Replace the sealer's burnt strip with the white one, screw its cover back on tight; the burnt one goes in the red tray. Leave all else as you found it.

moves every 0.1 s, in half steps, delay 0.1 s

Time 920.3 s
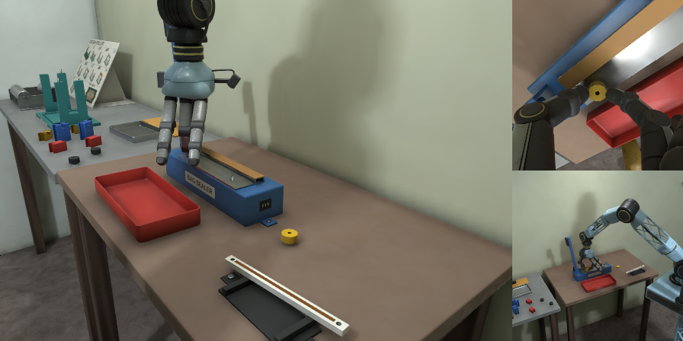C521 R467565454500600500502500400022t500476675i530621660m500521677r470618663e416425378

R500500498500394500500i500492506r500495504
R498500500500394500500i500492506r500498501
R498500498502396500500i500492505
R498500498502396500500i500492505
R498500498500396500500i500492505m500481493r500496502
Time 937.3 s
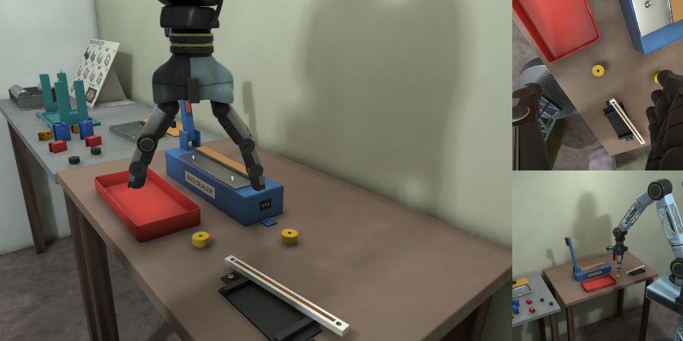C521 R479557393500600500599500516152t500410676i530588678m500588678r470588678e439396333

R503500535500428500500t500510500i500489500m500490500r500490500e533510499
R505500543500408500500t500509500i500490500m500490500r500490500
R505500545500400500500t500508500i500490500m500490500r500490500
R505498547500398500500t500507500i500489500m500489500r500489500
R505500547502400500500t500506500i500489500m500489500r500489500
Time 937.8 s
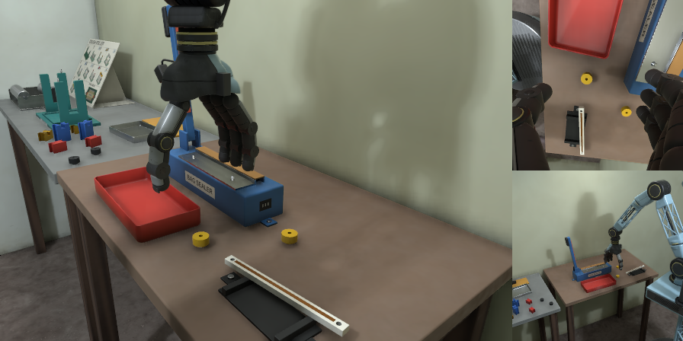C521 R479557402500600500564500577126t500423677i530571678m500572678r470572679e446399334

R505500547502400500500t500507499i500489500m500489500r500489500
R505500547502398500500t500507499i500489500m500489500r500489500
R504498549500398500500t500508499i500489500m500489500r500489500
R505500547500398500500t500509500i500489500m500488500r500489500
R505500547500400500500t500510500i500489500m500488500r500489500
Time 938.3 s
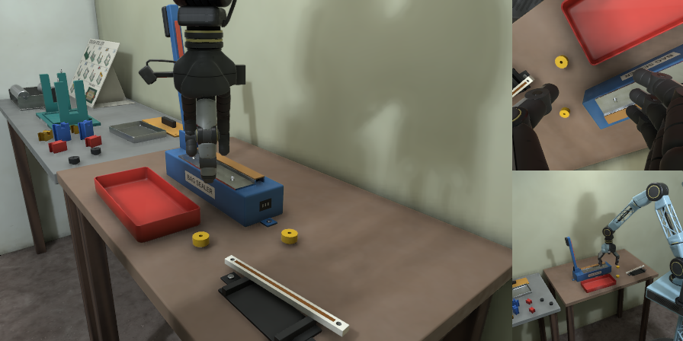C521 R480557413500600500489500599102t500432676i530556678m500557678r470557678e457405335

R505500547502400500500t500510500i500488500m500488500r500489500
R505500547502398500500t500510500i500495500m500495500r500490500
R505500547502398500500t500510500i500495500m500495500r500495500e556538503
R505500547500398498500t500510500i500497500m500496500r500496500e556542505
R505500547500400498500t500511500e551544508
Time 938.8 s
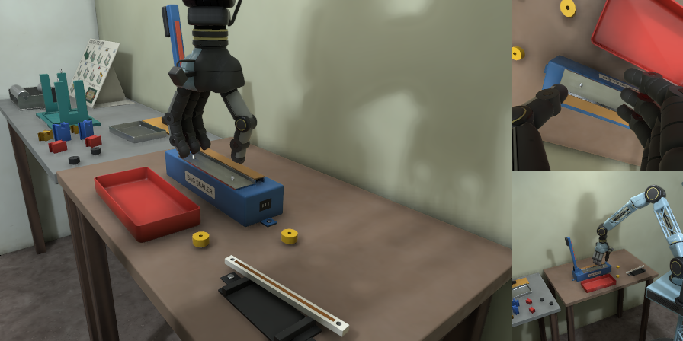C521 R481557427499600500411500545073t500447676i530543678m500543678r470542679e470413337

R505500547500400500500t500501500m500499500
R504500549502398500500t500504499i500496499m500496499r500496499
R505502547502402500500t500502500i500499500m500499500r500500499
R503508543500408500500t500505500
R503512533500430500500t500503500i500499500m500499500r500499500
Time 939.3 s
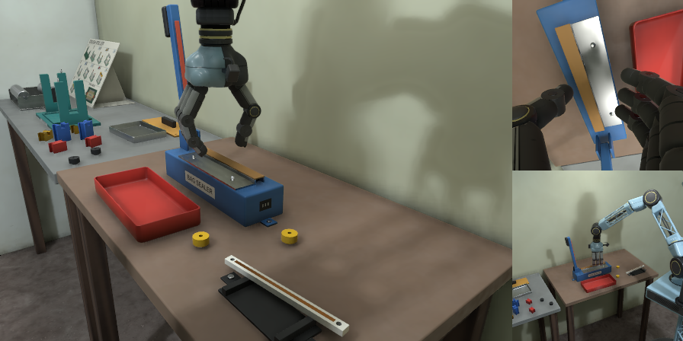C521 R482557438500600500406500467063t500453676i530540678m500539678r470539678e482425339

R501516518502464500500t500507499i500496499m500497499r500496500
R499512504502490498500t500502500i500501500m500501500r500500501
Ri500502500r500502500
R498502500
Ri500501500
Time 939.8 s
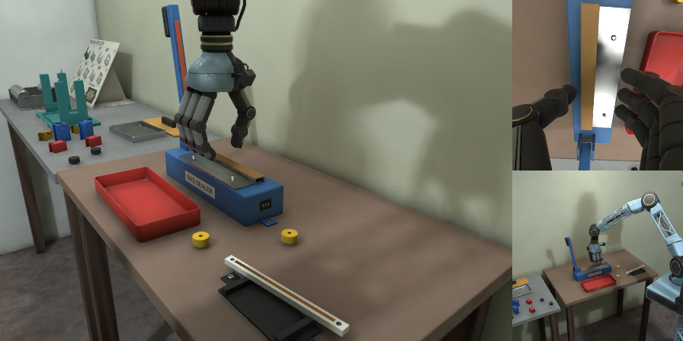C521 R482560442500600500421500439059t500458676i530540678m500540678r470540678e486431342

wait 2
R500510500
R500520498
R500530498500502502500
R502528498
R502524500
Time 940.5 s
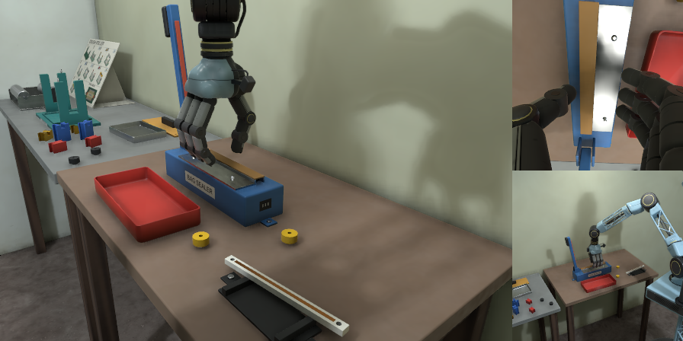C521 R482564442500600500420500440060t500457676i530540678m500540678r470540678e487432343

R500516500
R500510502
R504506503
R504506503
R502506500
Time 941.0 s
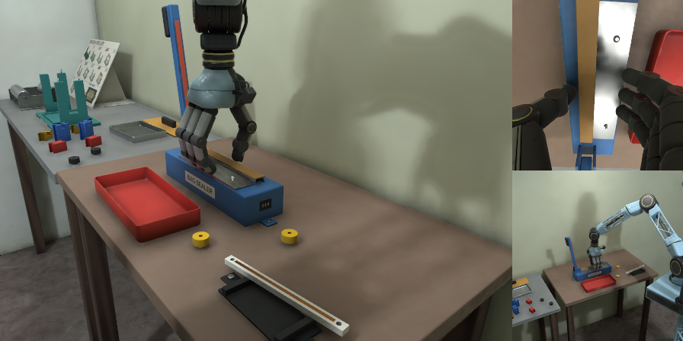C521 R483568442499600500420500440060t500457676i530540678m500540678r470540678e488435344

R500504500
Rt500502500i500498500m500498500r500499500
Rt500505500i500495500m500495500r500495500
Rt500509500i500491500m500491500r500492500
R500502500500500498500t500511500i500501500m500501500r500501500
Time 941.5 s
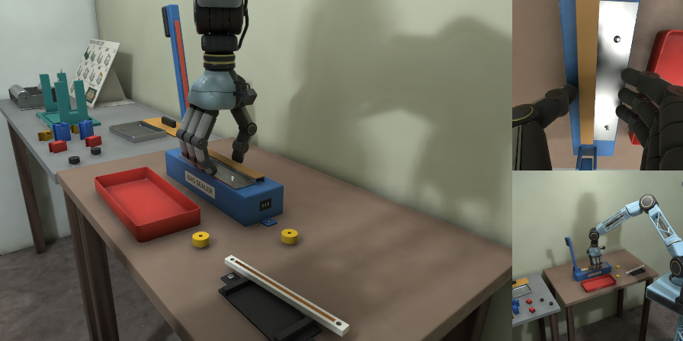C521 R483568442499600500420499440058t500459676i530540678m500540678r470540678e488435345

Rt500501500i500499500m500499500r500499500
Rt500505498i500497499m500497499r500497499
Rt500508498i500493499m500493499r500493499
Rt500510497m500493499
Rt500510498i500493499m500492499r500493499
hold
Rt500510498
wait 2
R502494500
R502484500
R500470500
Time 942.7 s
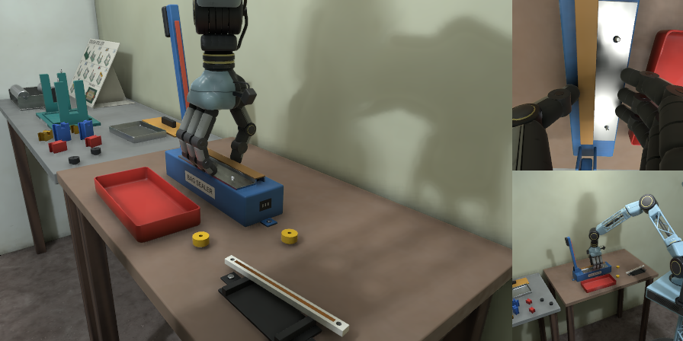C521 R483568442500600500420499440054t500462676i530539678m500539678r470540678e488435345

R504460503
R520454513t500508498i500493499m500493499r500493499
R540456529t500506499i500494500m500494500r500494500
R564470547t500497502i500501501m500501501r500501501e520532513
R551490538t500499502i500499501m500499501r500499501e518534515
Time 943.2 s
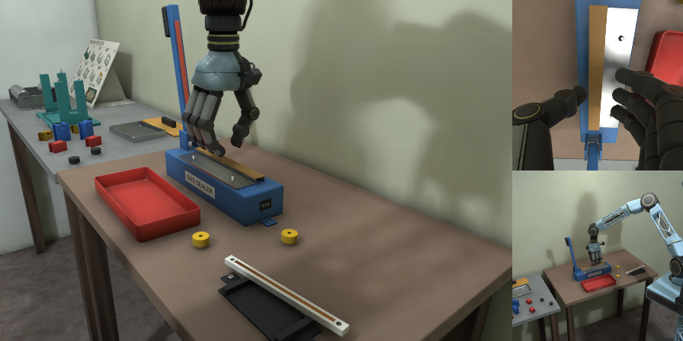C521 R487559445500600500420500440033t500474673i530531677m500530677r470531677e487433343

Rt500498502i500497501m500496501r500497501
hold
Ri500495500m500496500r500495500
Rt500503499i500498499r500499499
Rt500499500i500499500r500499500
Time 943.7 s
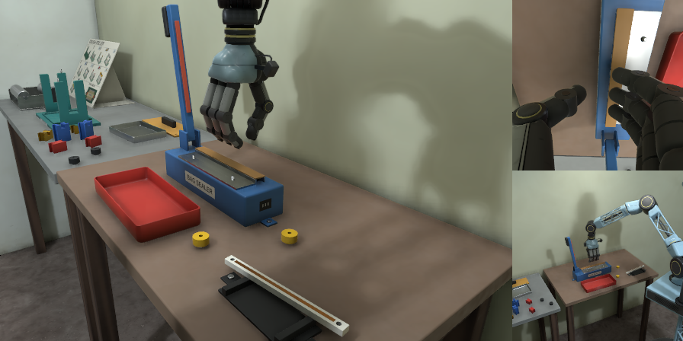C521 R493557450500600500420500440031t500472676i530527678m500526678r470528678e489437345

Rt500499500r500499500
R498500498t500496501i500503501m500503500r500502501
R491504493t500493501i500506500m500507500r500506500
R480508485t500490500i500509500m500510500r500509500
R471510479t500489500i500511500m500511500r500511500
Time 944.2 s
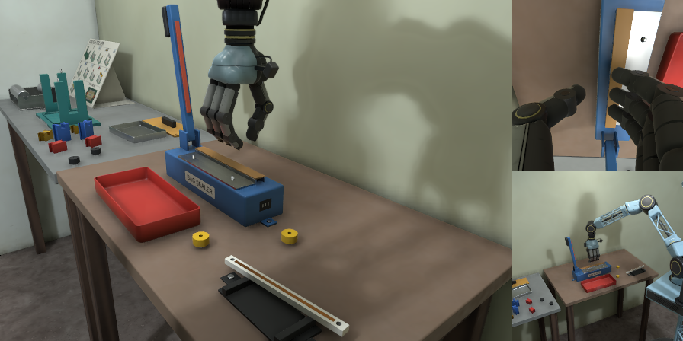C521 R492558449500600500420500440035t500470676i530529678m500528678r470529678e489437345

R467512477t500490500i500509500m500509500r500509500
R466512474
R467512477
R475508482
R484504487
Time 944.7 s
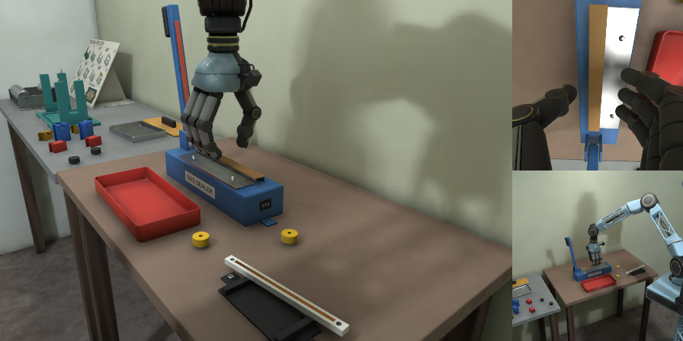C521 R484561443500600500420500440059t500458676i530540678m500540678r470540678e487432343

R491502493
hold
hold
R502508502
R502518502500498500500
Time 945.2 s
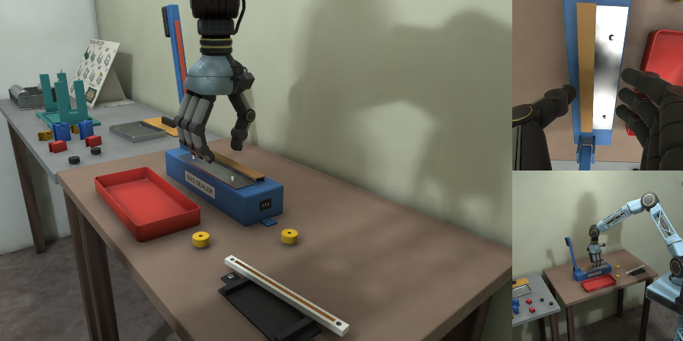C521 R482561442500600500420500440060t500457676i530540678m500540678r470540678e486431342

R502524500
R502522500
R502518500
R500514500
R502508500
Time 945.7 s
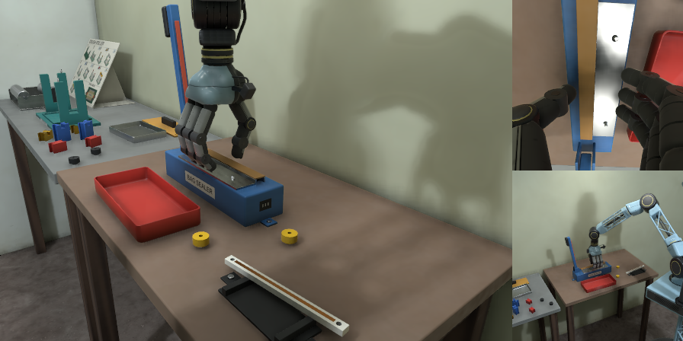C521 R482566442500600500421500439060t500457676i530540678m500540678r470540678e487434344

R502504502
R504506503
R500510500
R500508500
Rt500502500r500498500
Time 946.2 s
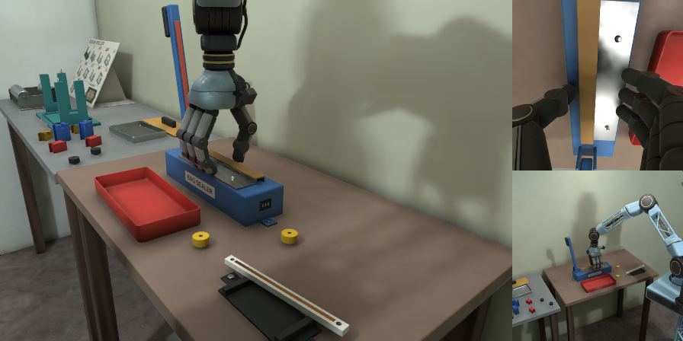C521 R483568442500600500421500439060t500457676i530540678m500540678r470541678e488435345

Rt500505500r500495500
Rt500509500r500491500
Rt500511500r500499500
Rt500504500m500499500
Rt500503499i500497500m500497500r500497500
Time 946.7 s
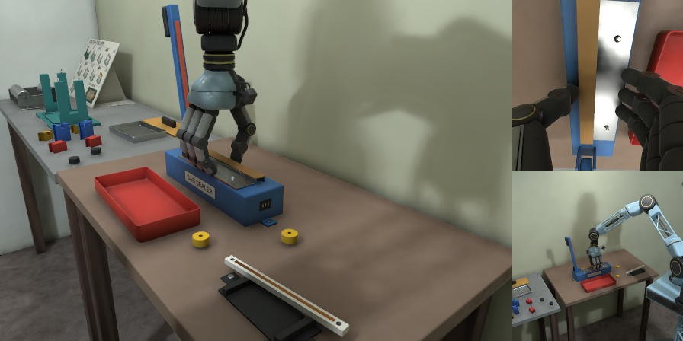C521 R483568442499600500421499439055t500462676i530540678m500540678r470540678e488436345

Rt500506498i500494499m500494499r500493499
Rt500509497i500493499m500493499r500492499
Rt500510497
Rt500511497i500492499m500492499r500492499
hold
Rt500510498
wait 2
R500500500
R500494500
R500490500
R500486500
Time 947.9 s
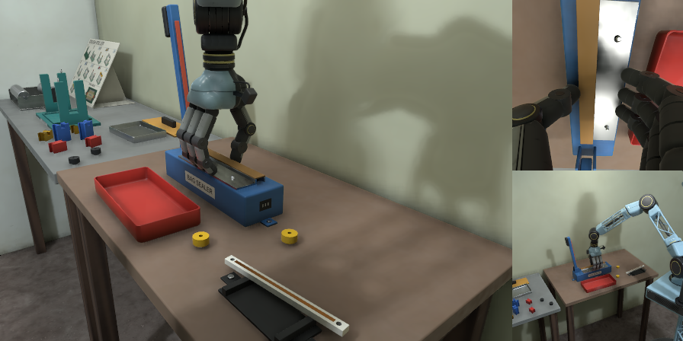C521 R483568442500600500421499439054t500463676i530540678m500540678r470540678e488435345

hold
hold
hold
R502490500
R502480500
R500466500
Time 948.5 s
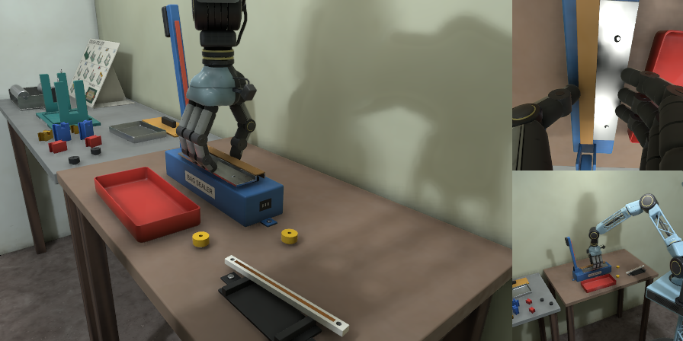C521 R483566442500600500421500439054t500463676i530540678m500540678r470540678e487434344

R506460503t500508498i500493499m500493499r500492499
R522458516t500507499i500495500m500495500r500494500
R536462526t500497502i500501501m500500501r500500501
R529478521t500498503i500498501m500498501r500499501
Rt500497502i500496500m500496500r500496500
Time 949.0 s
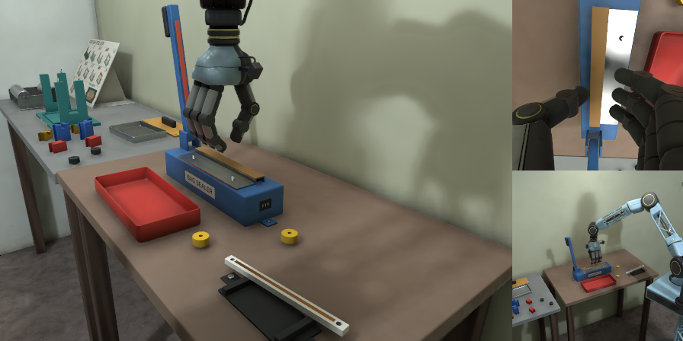C521 R487557445500600500421500439033t500475674i530531677m500531677r470530678e487432343

Ri500495500m500495500r500495500
Ri500495500m500496500
Rt500502500i500501500m500501500r500501500
R496504497t500498500i500505500m500505500r500505500
R491510493t500491500i500510500m500510500r500510500
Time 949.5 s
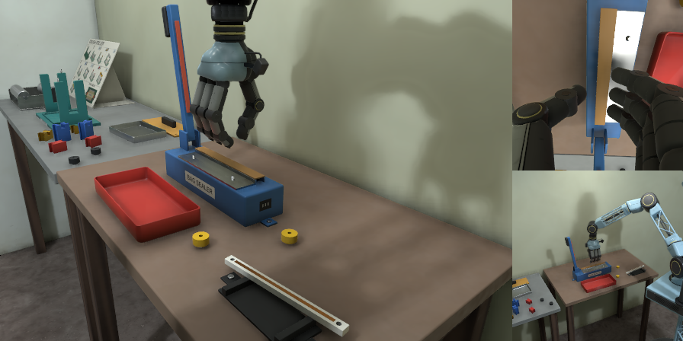C521 R488556446500600500421500439031t500472676i530527678m500527678r470526678e487432343

R485518490t500485500i500512500m500512500r500512500
R482522487
R480522485
R480522485
R485516490r500501500
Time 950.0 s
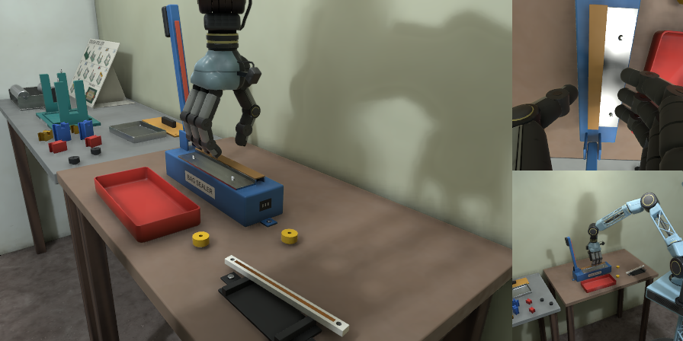C521 R484560443500600500421500439057t500459676i530540678m500540678r470539678e486432343

R491510494
R496504497
hold
hold
hold
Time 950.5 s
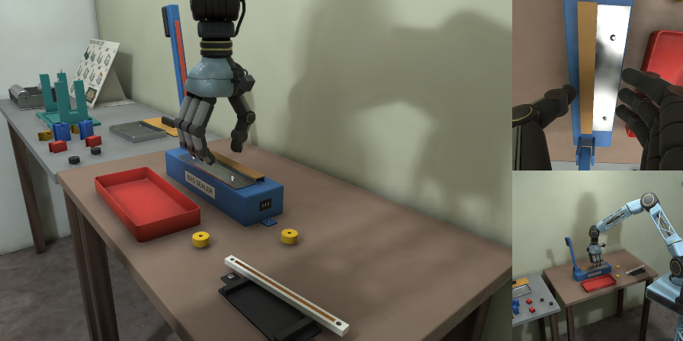C521 R482562442500600500421500439059t500458676i530540678m500540678r470540678e486432343

R500506500
R500514500
R500520500
R500518500
R500514500
R500510500
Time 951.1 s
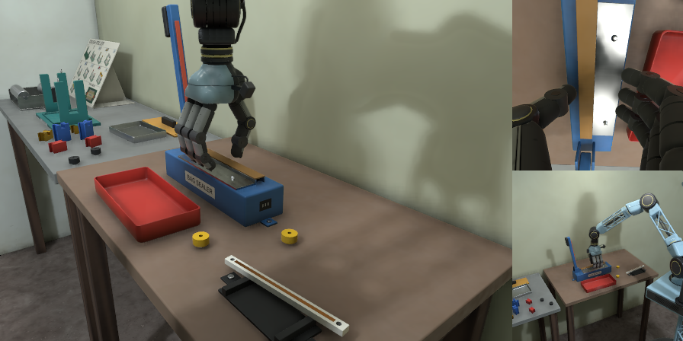C521 R482566442500600500421500439059t500458676i530540678m500540678r470540678e487433344

R502508502
R502506502
R502508502
R502510500
hold
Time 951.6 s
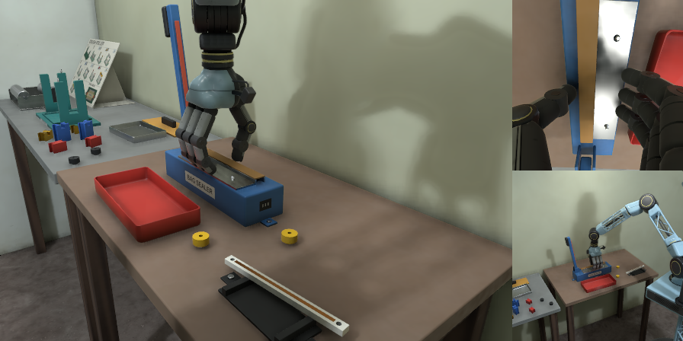C521 R482568442500600500421500439059t500458676i530540678m500540678r470540678e487434345

Rt500502500i500498500m500498500r500498500
Rt500505500i500495500m500495500r500495500
R500504500t500508500i500491500m500491500r500491500
Rt500511500i500489500m500489500r500489500
Rt500502500i500499500m500499500r500499500
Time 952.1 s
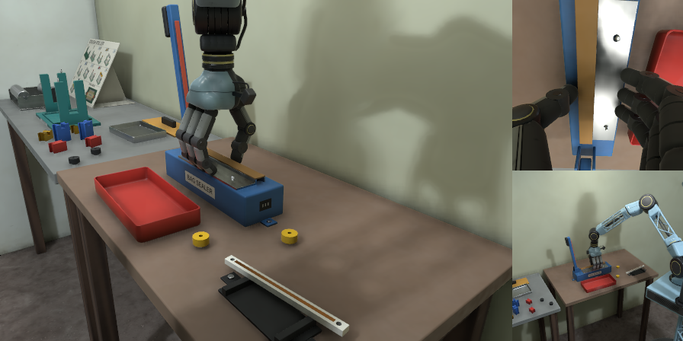C521 R482568442500600500421499439055t500460676i530538678m500538678r470539678e487435345

Rt500506498i500498499m500498499r500498499
Rt500510497i500496498m500496498r500496498
Rt500511497i500494499m500494499r500494499
Rt500511498m500493499r500493499
Ri500493499
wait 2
R500502500
R498498498
R498494498
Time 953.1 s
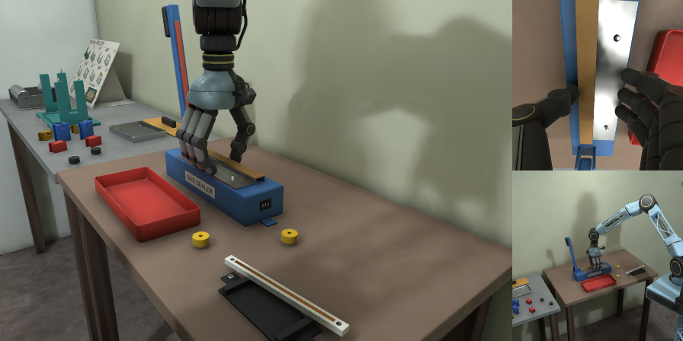C521 R482568442500600500421499439054t500462676i530539678m500539678r470539678e487435345

R498488500
R498484500
R500484500
R500486500
R500486500
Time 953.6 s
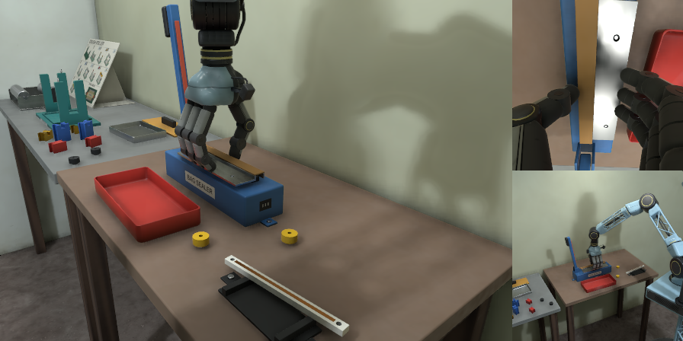C521 R482566442500600500421500439054t500462676i530539678m500539678r470539678e487433344

R500486500
R500488500
R500492500
hold
hold
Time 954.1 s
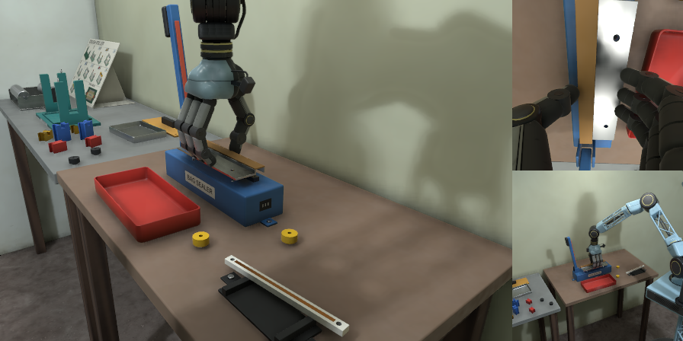C521 R482563442500600500421500439054t500462676i530539678m500539678r470539678e486432344

hold
R505494505
R513488510
R523486518
R533490523
R547494534
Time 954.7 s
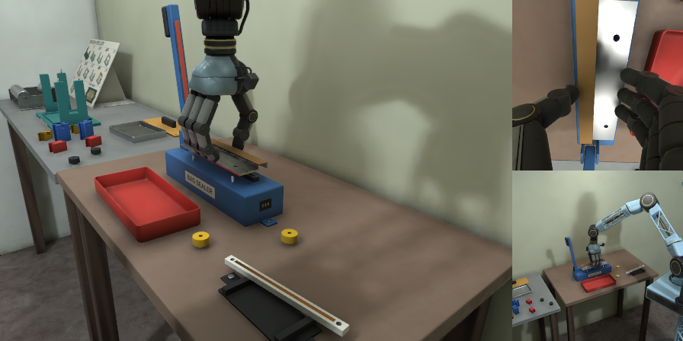C521 R484562444500600500421500439054t500462676i530539678m500539678r470539678e486433344

R558498542
R564500547
R565500549e520550525
R565498549
R565502547
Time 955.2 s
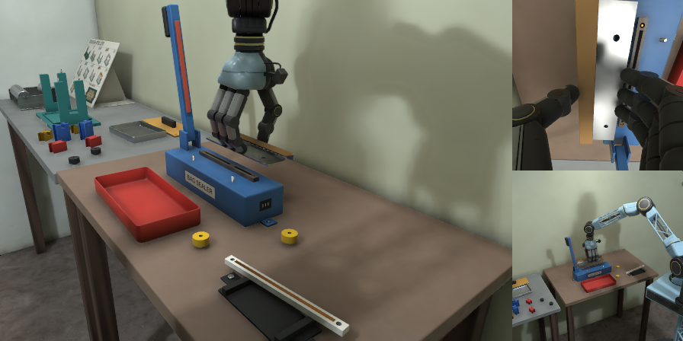C521 R498561455500600500421500439054t500462676i530539678m500539678r470539678e490442350

R560514544
R551530538
R534550526
R518564513
R503570505
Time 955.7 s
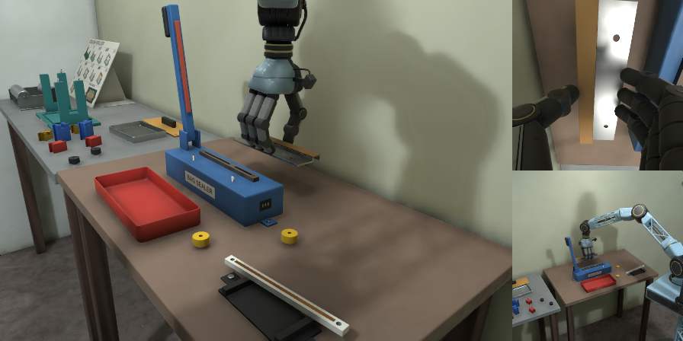C521 R512567465500600499421499439054t500462676i530539678m500539678r470539678e493456358

R502566502
R500552500
R500538498
R498522500
R500514500
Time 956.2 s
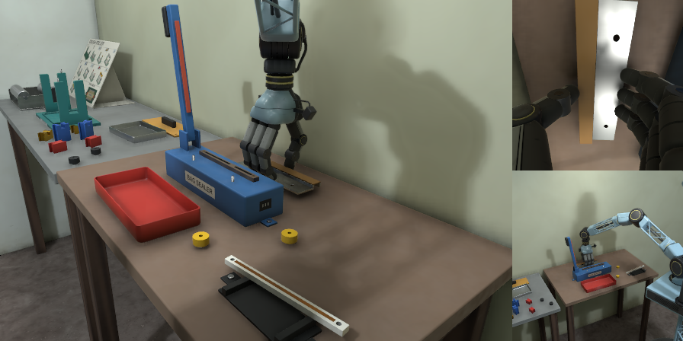C521 R513582466500600500421500439054t500462676i530539678m500539678r470539678e494464361

hold
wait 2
R498500500
R500504500t500509498i500495499m500495499r500494499
R500502500t500503500i500498500m500498500r500498500
Rt500499500i500501500m500501500r500501500
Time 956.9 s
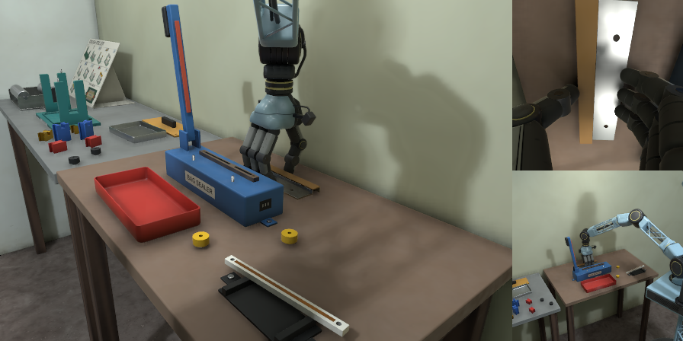C521 R513584466500600500421500439054t500462676i530539678m500539678r470539678e494465362

hold
Rt500499500i500501500m500501500r500501500
Rt500499500i500502500m500502500r500502500
Rt500497500i500504500m500504500r500504500
Rt500492500i500508500m500508500r500508500
R500498500t500492500i500510500m500510500r500510500
